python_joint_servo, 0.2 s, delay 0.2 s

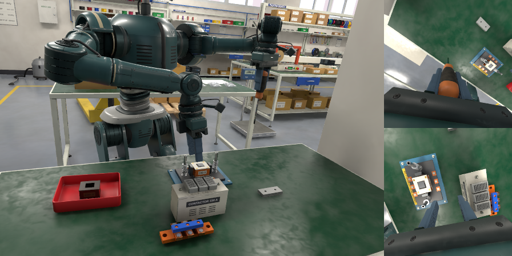R joints 84 33 -96 104 -103 74 3, 460 -86 130, 14 11 -98, 93 -35 10, 46. L joints 95 57 -78 111 -82 104 58, 417 255 300, 0 0 -100, 6 -100 0, 29. Torso joints 456. Base. Camera 960 -567 470, -69 63 -35, 65 75 8
right.servo_j([1.463, 0.581, -1.679, 1.816, -1.806, 1.285, 0.058])
right.gripper.move(0.046)
left.servo_j([1.660, 1.003, -1.363, 1.930, -1.425, 1.820, 1.011])
left.gripper.move(0.029)
torso.move(0.456)
base.move(0.000, 0.000, 0.000)

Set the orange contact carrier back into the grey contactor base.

right.servo_j([1.484, 0.663, -1.688, 1.571, -1.671, 1.310, -0.291])
left.gripper.move(0.001)
